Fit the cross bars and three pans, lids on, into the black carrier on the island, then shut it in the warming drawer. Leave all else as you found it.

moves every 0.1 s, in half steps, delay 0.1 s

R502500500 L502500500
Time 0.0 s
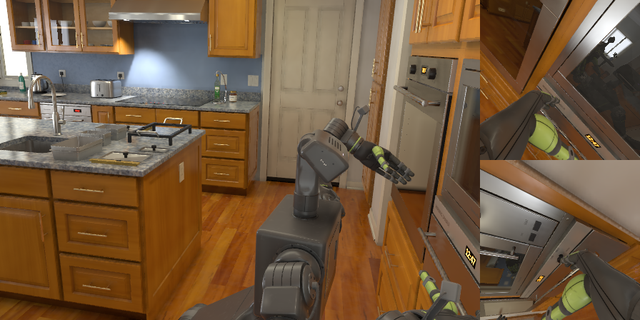C515 R604602413534494594586543472096t515488623i521606624m504606625r487607622l472604602e523657373 L620579531541540418421470447096t515512623i521394624m504394625r487393622l472396602e575595620

B498501501
B492504502
B483508504
B474513506
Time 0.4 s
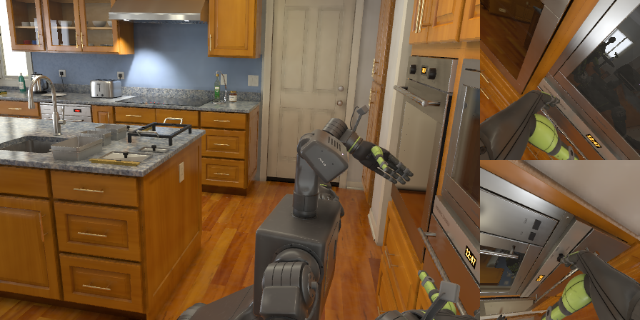C515 R603602414533494594586543472096t515488623i521606624m504606625r487607622l472604602e522657374 L619579533541540418421470446096t515512623i521394624m504394625r487393622l472396602e574595621

B466517509
B459520510
B453522512
B448525513
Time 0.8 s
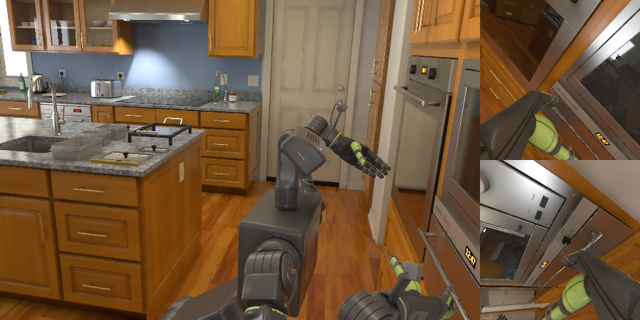C515 R593602430531494595587543474096t515488623i521606624m504606625r487607622l472604602e514657385 L606579548543540419423470444096t515512623i521394624m504394625r487393622l472396602e560595633

B444527514
L500498502 B441529515
B439529516
B438530516
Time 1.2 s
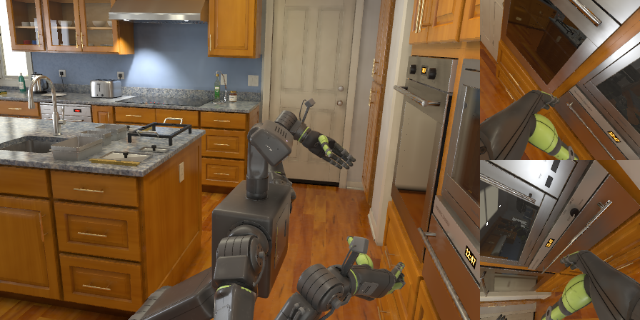C515 R576602452527494596588543478096t515488623i521606624m504606625r487607622l472604602e500658403 L584579571547540421425470441096t515512623i521394624m504394625r487393622l472396602e535595653

B439529515
B440529515
B443527515
B447526514
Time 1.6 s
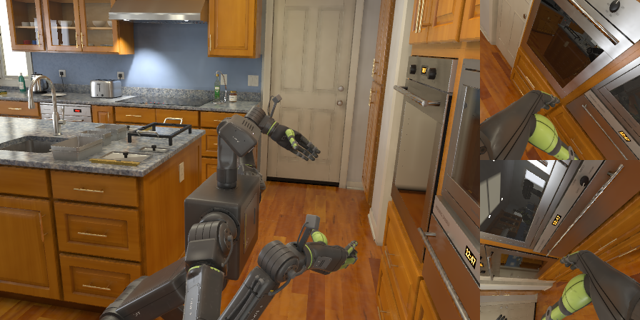C515 R558602475522494597589543482096t515488623i521606624m504606625r487607622l472604602e484658423 L560579594550539423428470437096t515512623i521394624m504394625r487393622l472396602e507595674

B452523512
B458520510
R504500496 B465517509
B472514507
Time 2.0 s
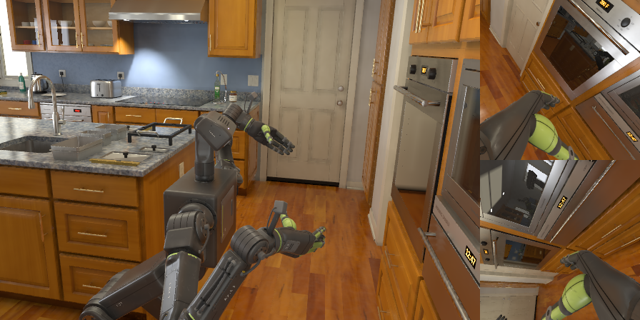C515 R543602492519495598589543485096t515488623i521606624m504606625r487607622l472604602e471657438 L541579611553539425430470435096t515512623i521394624m504394625r487393622l472396602e484595690

B481510505
B489505503
hold
hold
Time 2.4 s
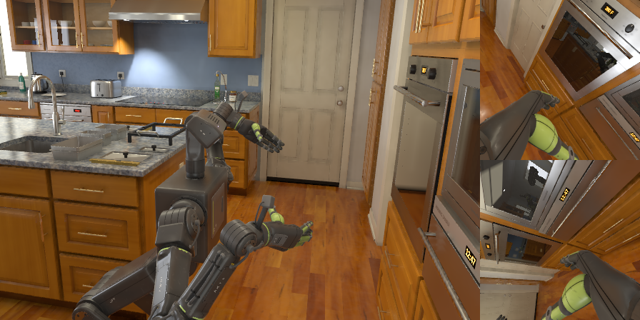C515 R538602498517495598589543487096t515488623i521606624m504606625r487607622l472604602e465657444 L534579618554539426431470434096t515512623i521394624m504394625r487393622l472396602e474595696

hold
hold
hold
L500498502
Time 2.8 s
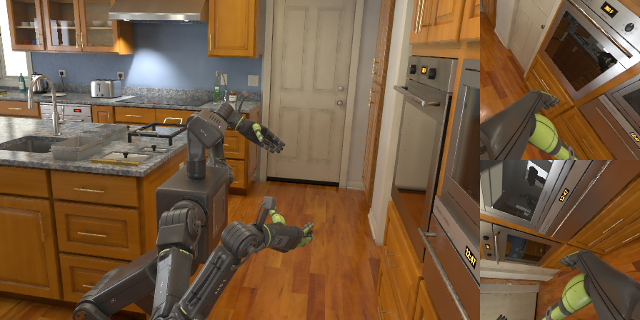C515 R538602497517494598589543487096t515488623i521606624m504606625r487607622l472604602e465657444 L534579617554540426431470434096t515512623i521394624m504394625r487393622l472396602e474595696

R504492500e500492500 L504492500e500492500
R504482498e500482500 L504482498e500482500
R502472498e500474500 L504474498e500472500
R502464500e500466500 L502466500e500466500
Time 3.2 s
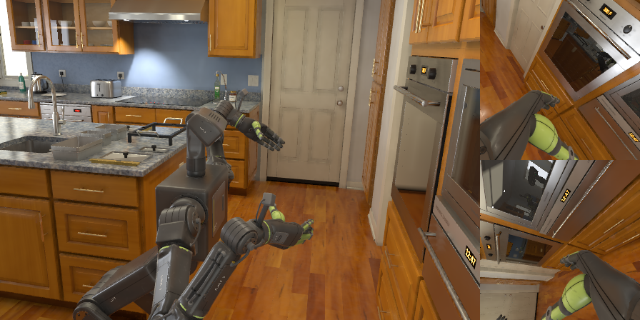C515 R538599497517494598589543487096t515488623i521606624m504606625r487607622l472604602e465655444 L534576617554539426431470434096t515512623i521394624m504394625r487393622l472396602e474593696

R502456500e500456498 L502456500e498458500
R502448500e502450494 L502448500e494452498
R502454500e502454496 L502452500e496456498
R502460500e500460500 L502460500e500460500
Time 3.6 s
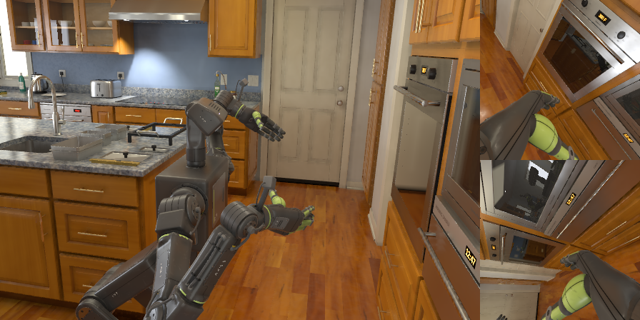C515 R538589497517494598589543487096t515488623i521606624m504606625r487607622l472604602e465646443 L534566617554540426431470434096t515512623i521394624m504394625r487393622l472396602e473584696

R504458500e500458500 L502458500e500458500
R504456500e500456500 L504456500e500456500
R502458500e500458500 L504456500e500456500
R502462500e500462502 L502460500e502460500
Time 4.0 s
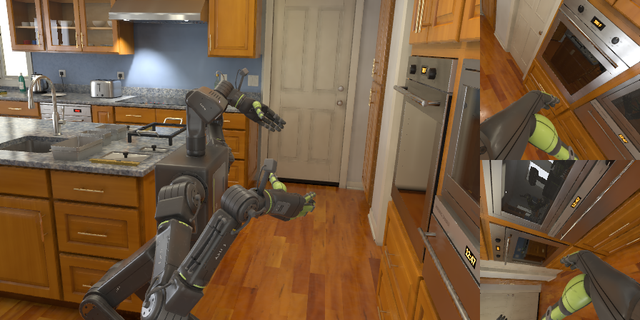C515 R538580497517494598589543487096t515488623i521606624m504606625r487607622l472604602e465636443 L534557617554540426431470434096t515512623i521394624m504394625r487393622l472396602e473575695

R502460500e500460500 L502460500e500460500
R502460500e500460500 L502460500e500460500
R502458500e500458500 L502458500e500458500
R504456500e500458500 L502456500e500456500
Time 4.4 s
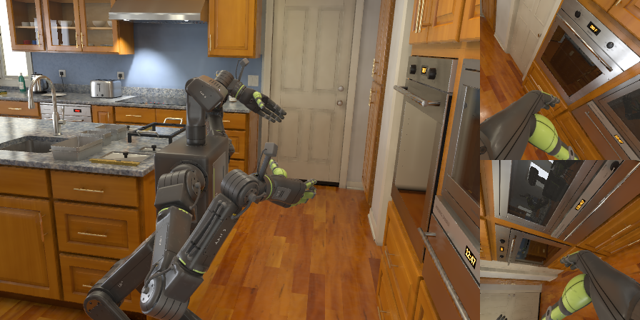C515 R538571497517494598589543487096t515488623i521606624m504606625r487607622l472604602e465628443 L534548617554540426431470434096t515512623i521394624m504394625r487393622l472396602e473566695

R504456500e500456500 L502456500e502456500
R502458498e500458500 L502458500e502458500
R502458500e500460500 L504458500e500458500
R502458500e500460500 L502460500e500458500
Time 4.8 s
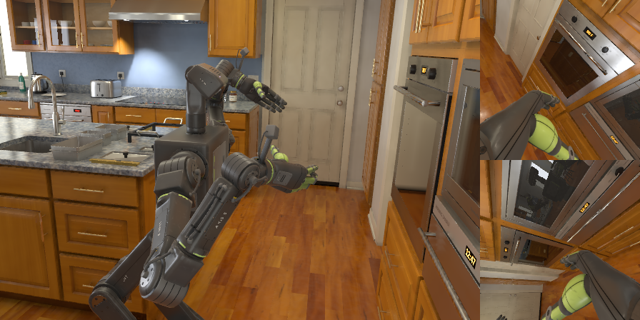C515 R538561497517494598589543487096t515488623i521606624m504606625r487607622l472604602e465618443 L534539617554540426431470434096t515512623i521394624m504394625r487393622l472396602e473556696

R502458500e500460500 L502458500e502458500
R502460500e500460500 L502458500e502458500
R502458500e500460500 L502458500e500458500
R500458500e500460500 L502460500e500460500
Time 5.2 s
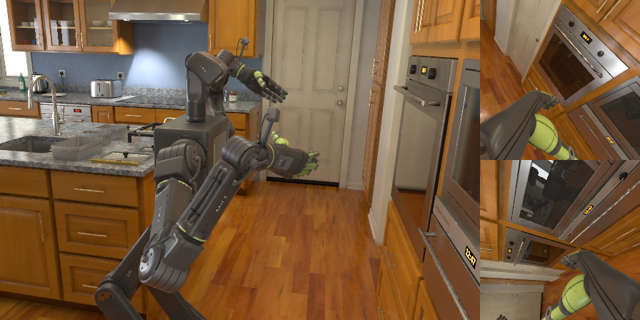C515 R538552497517494598589543487096t515488623i521606624m504606625r487607622l472604602e465609443 L534530617554540426431470434096t515512623i521394624m504394625r487393622l472396602e473547696

R500460500e500462502 L502462500e500462500
R500468500e498468504 L500466500e504466502
R502476500e496476506 L500474500e508472504
R502486500e498486504 L502486500e506484502
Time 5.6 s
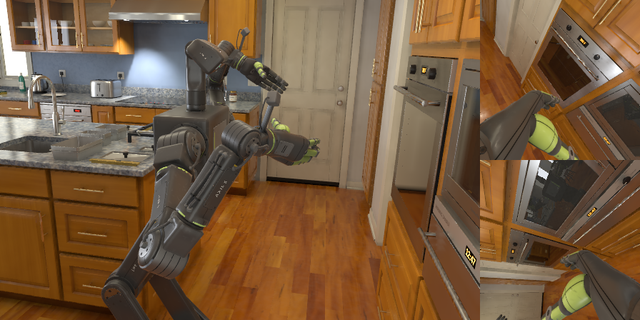C515 R538545497517494598589543487096t515488623i521606624m504606625r487607622l472604602e465601444 L534522617554540426431470434096t515512623i521394624m504394625r487393622l472396602e473539696

hold
hold
hold
hold
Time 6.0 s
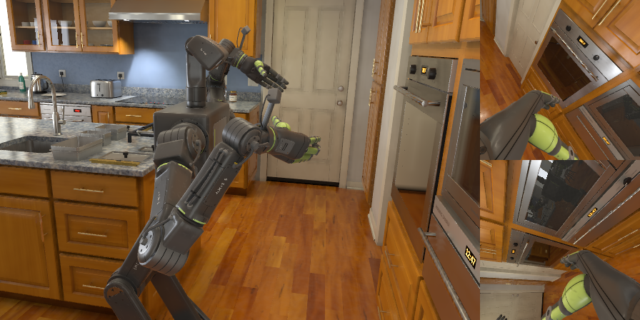C515 R538544497517494598589543487096t515488623i521606624m504606625r487607622l472604602e465599444 L534521617554540426431470434096t515512623i521394624m504394625r487393622l472396602e474537696

hold
hold
L500500496498502502500
L500502488492504506500
L499504478486508511500
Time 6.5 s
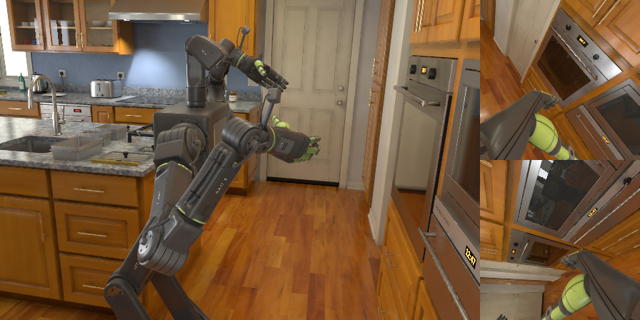C515 R538544497517494598589543487096t515488623i521606624m504606625r487607622l472604602e465599444 L534521616553539425431468435096t515512623i521394624m504394625r487393622l472396602e474537696

L497504470479514517500
L498504462471516523500
L496502454463518528500
L492498448457520534500
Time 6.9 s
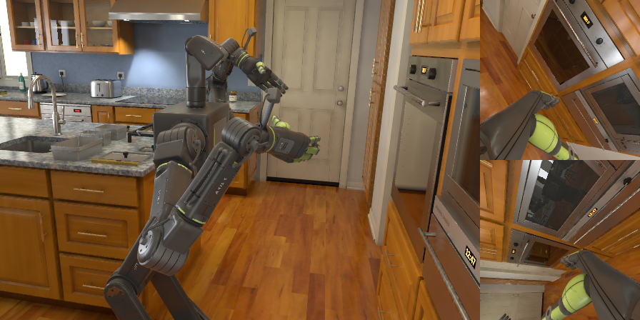C515 R538544497517494598589543487096t515488623i521606624m504606625r487607622l472604602e465599444 L533522608540531414431447450096t515512623i521394624m504394625r487393622l472396602e477537696

L488490445450520542500
L488480443442520550500
L490470446436518557500
L496456454429514567500
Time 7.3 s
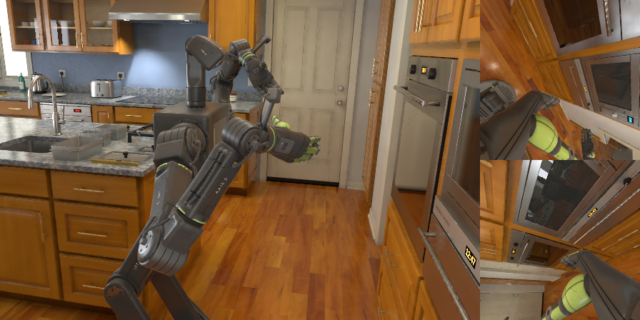C515 R538544497517494598589543487096t515488623i521606624m504606625r487607622l472604602e465599444 L530519595520503402451414487096t515512623i521394624m504394625r487393622l472396602e482537697

L505444464425512575500
L521434477421508583500
R500498502 L544428494418504593500
L570428511416502603500
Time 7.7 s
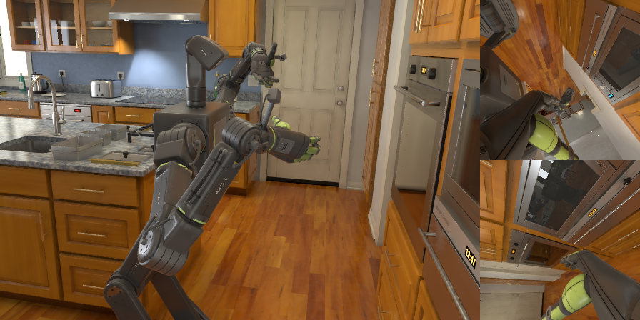C515 R538544497517494598589543487096t515488623i521606624m504606625r487607622l472604602e465599444 L533505588525461411507409542096t515512623i521394624m504394625r487393622l472396602e490538697

L597438528413498609500
L624460545415492615500
L648488562415490621500
L661518581415486621500
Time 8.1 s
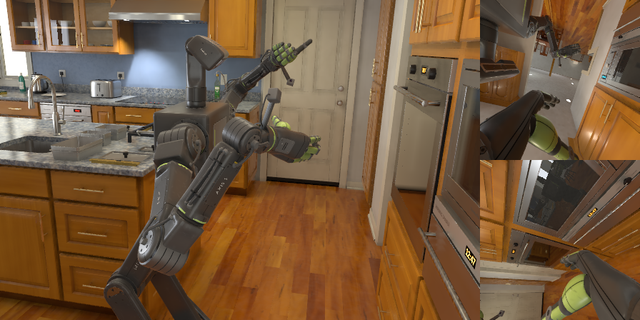C515 R538544497517494598589543487096t515488623i521606624m504606625r487607622l472604602e465599444 L558494596568453443555481582096t515512623i521394624m504394625r487393622l472396602e497543697

L668546601415478617500
L667566623420468605500
L656580649426460589500e516554503
L637588666439454576500e516564501
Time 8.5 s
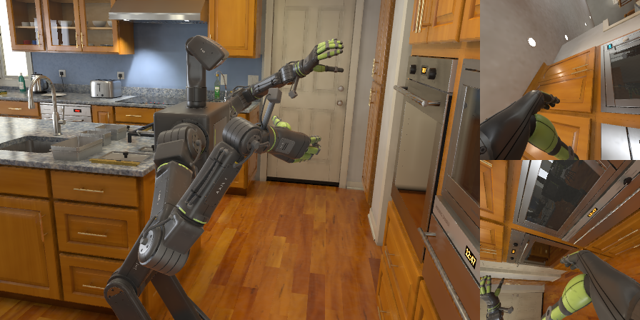C515 R538544497517494598589543487096t515488623i521606624m504606625r487607622l472604602e465599444 L595507621597501476517567572096t515512623i521394624m504394625r487393622l472396602e502551697

L615602663453458566500e526570495
L594618640465466565500e532576489
L574628601473480563500e539570484
L556632554477498561500e547558478
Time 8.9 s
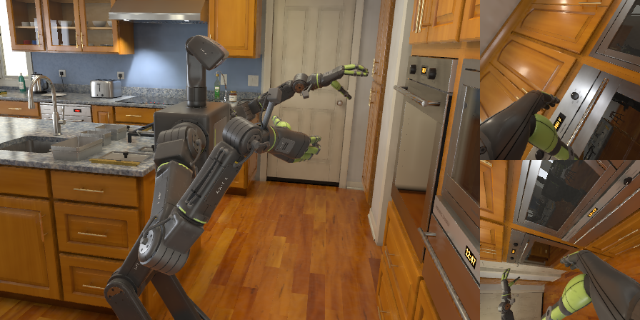C515 R538544498517494598589543487096t515488623i521606624m504606625r487607622l472604602e465599444 L619533654589546495461581544096t515512623i521394624m504394625r487393622l472396602e507565697

L540628512482512557500e549550474
L523612477486524551500
L508592454486534543500
L497574438486540537500e547524470
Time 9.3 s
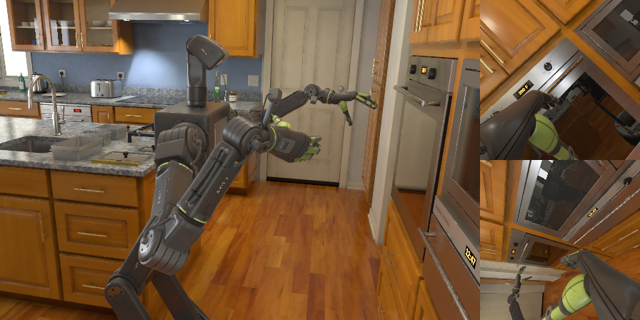C515 R539544498517494598589543487096t515488623i521606624m504606625r487607622l472604602e465599444 L626562654561576479435564541096t515512623i521394624m504394625r487393622l472396602e517576691

L489554431489544530500e545516470
L485534431489544520500e543512470
L481520433489542514500e539508472
L480510439490540510500e537502474
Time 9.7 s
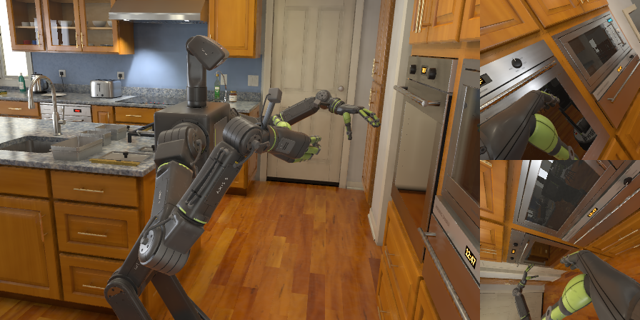C515 R538544498517494598589543487096t515488623i521606624m504606625r487607622l472604602e465599444 L623574638533583456439555557096t515512623i521394624m504394625r487393622l472396602e527580684

L480502449492536506500e531502475
L482498459492530504500e527502477
L483496467494522502500e521500483
L487496477494516500500e514500489
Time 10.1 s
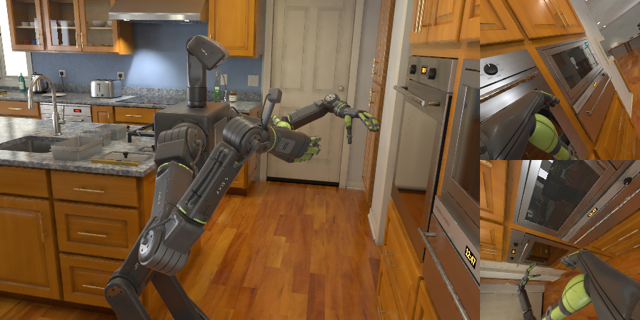C515 R538544497517494598589543487096t515488623i521606624m504606625r487607622l472604602e465599444 L619574627517581444452556567096t515512623i521394624m504394625r487393622l472396602e534581679

L491496488496510500500e508498494
hold
hold
L498498500500500500500
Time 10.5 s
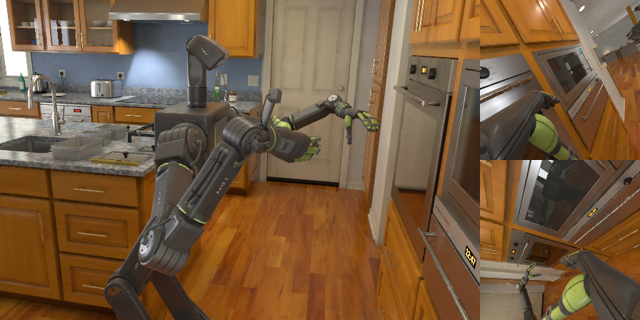C515 R538544497517494598589543487096t515488623i521606624m504606625r487607622l472604602e465599444 L617574624513580441456558569096t515512623i521394624m504394625r487393622l472396602e535580678

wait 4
L496496500
hold
L496496500
hold
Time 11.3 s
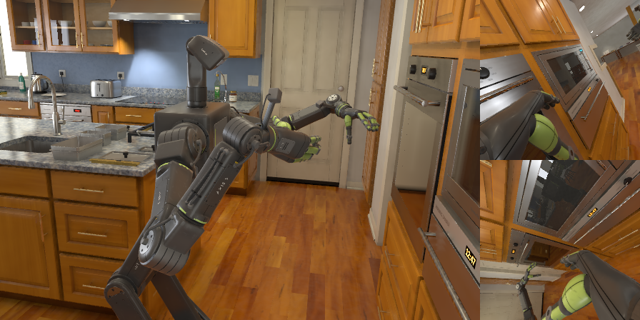C515 R538544497517494598589543487096t515488623i521606624m504606625r487607622l472604602e465599444 L617574624513580441456558569096t515512623i521394624m504394625r487393622l472396602e535580678

hold
R512526508492502502500t500508501i500493501m500492500r500492500l500494503 Lt500492501i500507501m500508500r500508500l500506503
R529558517482506503500t500512501i500488501m500488500r500488500l500491505 Lt500489501i500512501m500512500r500512500l500509505
R541580524476508505500t500512501i500486501m500488500r500488500 Lt500488501i500514501m500512500r500512500
R545590526474508505500t500512500i500488500m500488500r500488500l501494503 Lt500488500i500512500m500512500r500512500l501506503
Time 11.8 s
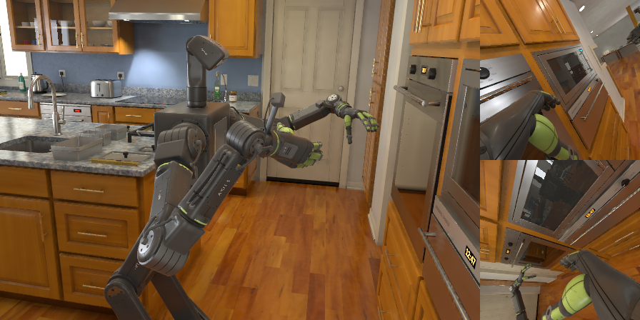C515 R542550499519501598588543482089t515495624i521598626m504600625r488600622l472599605e464600444 L617574624513580441456558569089t515505624i521401626m504400625r488400622l472401605e535580678

R547600528470508505500t500512500i500489500m500488500r500488500l501492503 Lt500488500i500511500m500512500r500512500l501509503
R545606528466508503500t500513500i500489500m500488500r500488500l501490502 Lt500487500i500511500m500512500r500512500l501510502
R541608528462506498500t500513500i500489500m500488500r500488500l500490501e512506504 Lt500487500i500511500m500512500r500512500l500511501
R539608528460504496500t500511500i500488500m500488500r500488500l500488500e520518511 Lt500489500i500511500m500512500r500511500l500512500
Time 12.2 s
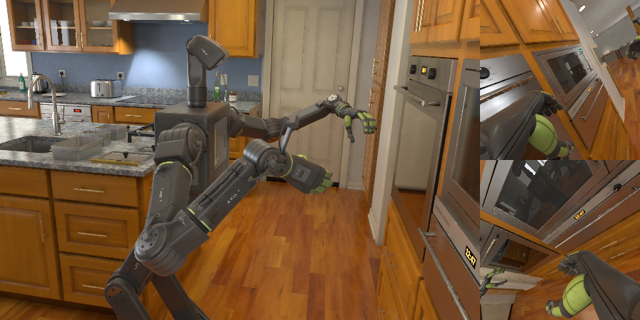C515 R553573505524523594586540468059t515509624i521584626m504585625r488585622l473589609e463599444 L617574624513580441456558569060t515491624i521416626m504415625r488415622l473412609e535580678

R539610528458502492500t500509500i500495500m500493500r500495500l500489500 Lt500496500i500502500m500501500r500506500l500507500
R541608526454502490500t500502500i500495500m500495500r500495500l500495500 Lt501483497i500509498m500505499r500504500l500506500
R543602522453500486500t500502500m500497500r500497500l500496500 Lt500501500i500502500m500501500
R547596518453500482500t500502500i500496500m500498500 L498498498t501487497i500510498m500507499
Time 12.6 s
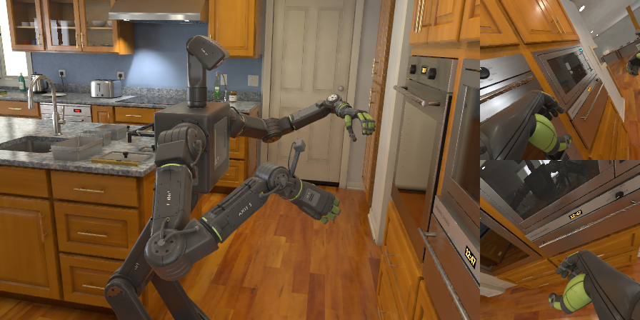C515 R562598510527550583587524457038t515521624i521574626m504574625r488575622l473576609e468605448 L617574624513580441456558569041t515480624i521425625m504423625r488425622l473422609e535580678

R552586512453500482500t501512498i500492499m500496499 Lt499505501i500498501m500501500
R558574506451498480500t500504499i500498499m500498499
R566560499451498480500t500499500i500502500m499500500
R572552493453500480500m500502501
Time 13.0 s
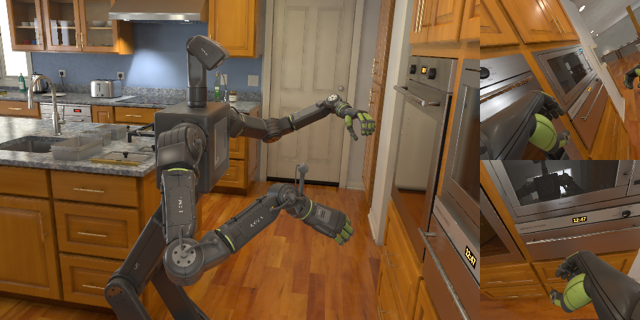C515 R574618512534571561589496455026t516528623i521567625m504570625r488572622l473574609e475613456 L617574624513580441456558569033t515476624i521429625m504427625r488426622l473424609e535580678

R581540487453502480500
R589530480453504480500
R597516472453506482500
R602504464453508482500
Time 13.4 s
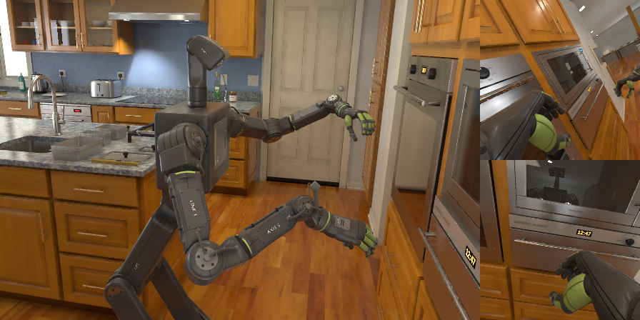C515 R592628509545583533586468461034t515523624i521571625m504572626r488572622l473574609e486618464 L617574624513580441456558569037t515479624i521427626m504427625r488426622l473424609e535580678

R606490456455510484500e577484535
R604478452457512486500e579474533
R592468452462512488500
R576466455470512493500
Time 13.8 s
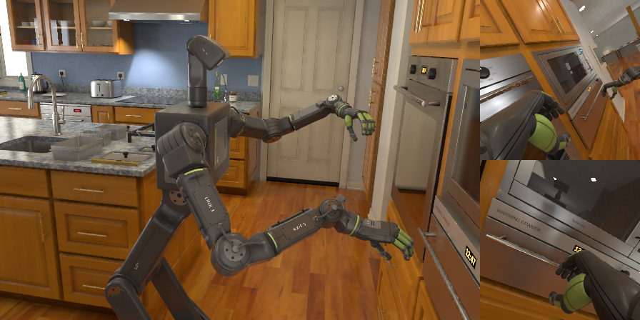C515 R616627499555583500580447471034t515523624i521571625m504572626r488572622l473574609e501615472 L617574624513580441456558569037t515479624i521427626m504427625r488426622l473424609e535580678

R556468462478510495500
R537474474486508495500
R517484485
R502494492498502498500
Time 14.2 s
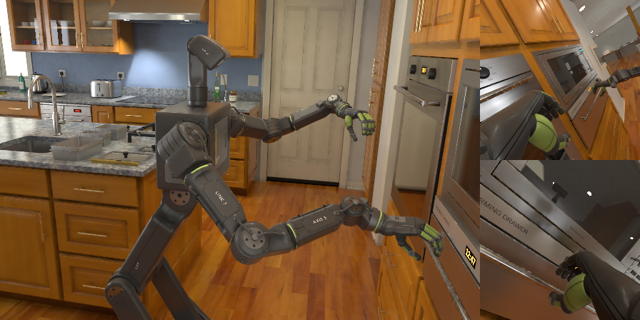C515 R629621491558579482576439476034t515523624i521571625m504572626r488572622l473574609e512610476 L617574624513580441456558569037t515479624i521427626m504427625r488426622l473424609e535580678

hold
R498498498
hold
hold
hold
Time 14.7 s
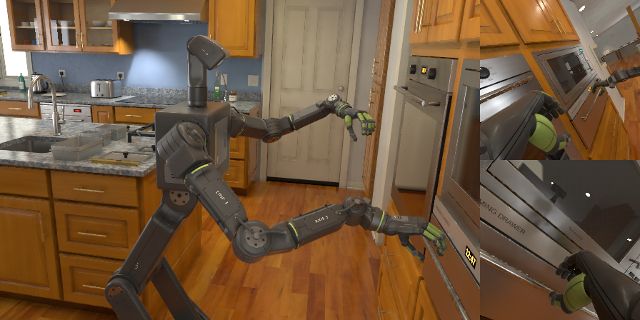C515 R630621490558579480575438476034t515523624i521571625m504572626r488572622l473574609e512610477 L617574624513580441456558569037t515479624i521427626m504427625r488426622l473424609e535580678

hold
R496496498
R494496496 L494496496
hold
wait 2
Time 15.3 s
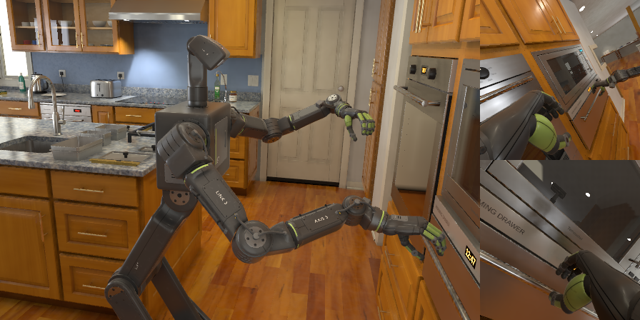C515 R629620490558579480575438476034t515523624i521571625m504572626r488572622l473574609e512610476 L617574624513580441456558569037t515479624i521427626m504427625r488426622l473424609e535580678

R508512504
R518526509
R522534511502498500500
R524538505
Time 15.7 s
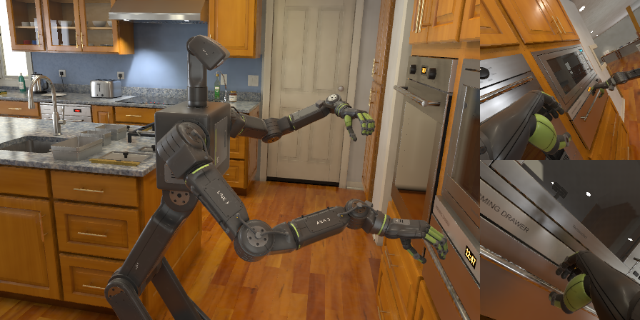C515 R632624491558579481575439476034t515523624i521571625m504572626r488572622l473574609e513611479 L617574624513580441456558569037t515479624i521427626m504427625r488426622l473424609e535580678

R522536499
R518528495
R512520493
R508512494
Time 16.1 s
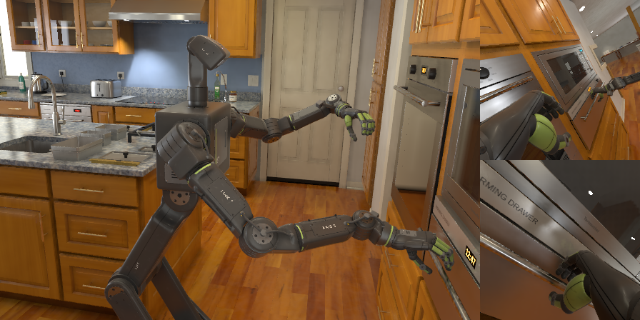C515 R637632491558579482575439476034t515523624i521571625m504572626r488572622l473574609e516611484 L617574624513580441456558569037t515479624i521427626m504427625r488426622l473424609e535580678

R504504496
hold
hold
hold
R496498500t500505500i500495500m500494500r500495500l500495500
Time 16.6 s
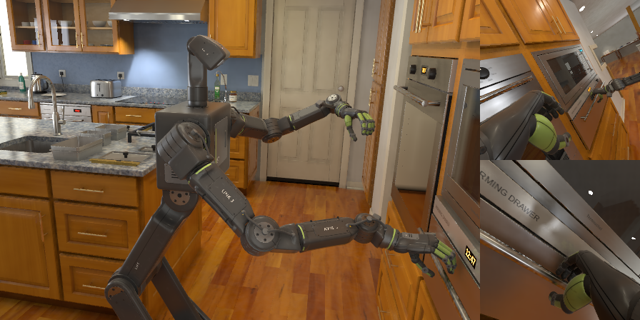C515 R639633491558579482575439476034t515523624i521571625m504572626r488572622l473574609e517610485 L617574624513580441456558569037t515479624i521427626m504427625r488426622l473424609e535580678

hold
Ri500494500m500494500r500495500l500495500
Rt500504500i500494500m500494500r500495500l500495500
Rt500503500i500494500m500494500r500495500l500495500
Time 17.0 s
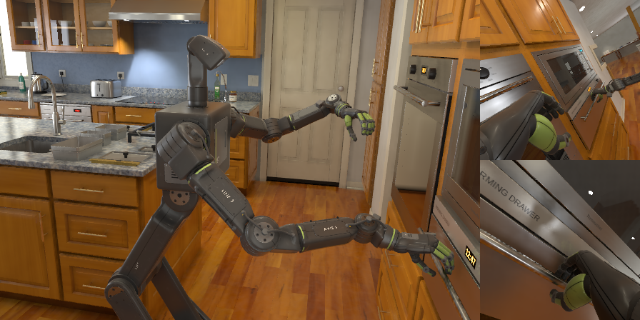C515 R639633491558579481575439476023t515527624i521566626m504566626r488567622l473569609e517610485 L617574624513580441456558569037t515479624i521427626m504427625r488426622l473424609e535580678

Rt500503500i500494500m500494500r500499500l500495500
Rt500504500i500494500m500499499l500495500
Ri500494500l500495500
Rt500504500i500499499m500500499l500495500
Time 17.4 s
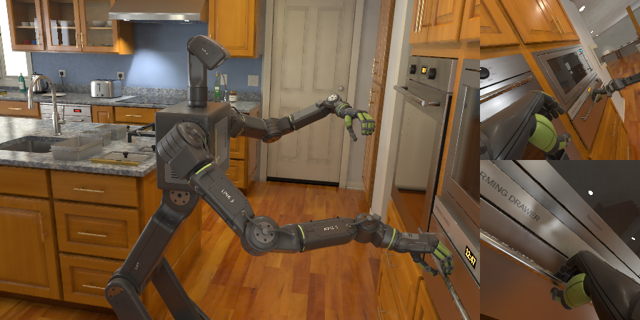C515 R639633491558579481575439476014t515531624i521560626m504562626r487566622l472563609e517610485 L617574624513580441456558569037t515479624i521427626m504427625r488426622l473424609e535580678

Rt500504500i500499499l501500500
Rt500504500i500500499l500501500
Rt499500500r500499500l500499500
Rt501514495i499491497m500495498r500497499
Rt503529487i499482493m500491496r500495498l500497499
Rt505539478i499476489m501487494r501493498l501496499
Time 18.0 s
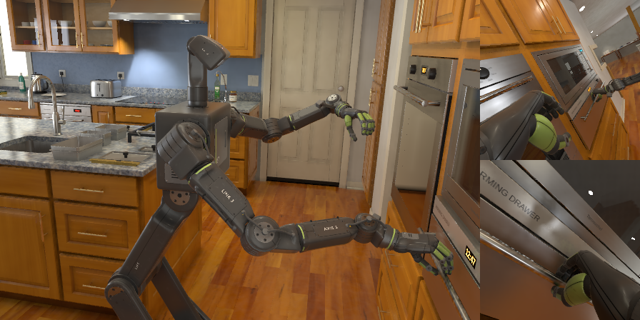C515 R639633491558579481575439476010t515535624i521559625m504562625r487566622l472562610e517610485 L617574624513580441456558569037t515479624i521427626m504427625r488426622l473424609e535580678

Rt505537479i499478490l501495499
R480496501500500498500i499478490l501496499e490504490 L496496498
R454494504t506535480r500494498l501495499e469518477
R426494509502500496500t506534481i501477489r500493498e449534470
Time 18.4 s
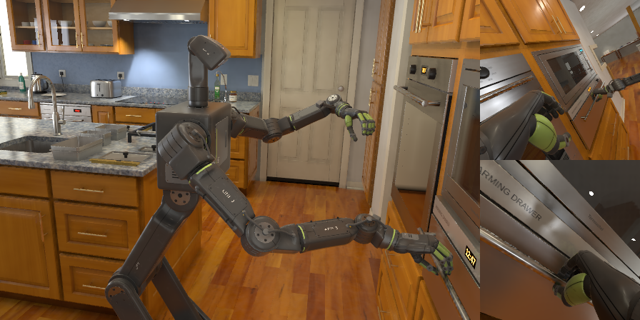C515 R638634491558579481575438477005t515539623i519558625m505561625r488565622l472563609e517611485 L617574624513580441456558569037t515479624i521427626m504427625r488426622l473424609e535580678

R401492516502502494500t505535480i499477489r500493498l501496499e433540467
R387492517502502494500
R387492517502500494500
R393492516502500494500
